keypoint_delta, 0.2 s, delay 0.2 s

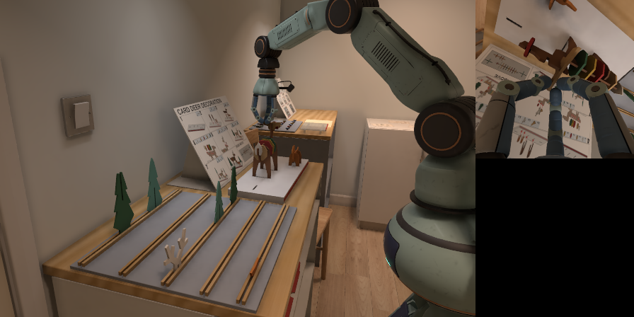R 101 218 1217, -2 100 -1, -35 -2 -94, 8, tips 0 -14 145, 9 7 145, -9 7 145. Base. Camera 422, 0 29 96, 100 0 0

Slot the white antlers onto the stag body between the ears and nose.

R500500500502500506498499494t500499501i504501502m496501501 B500500500
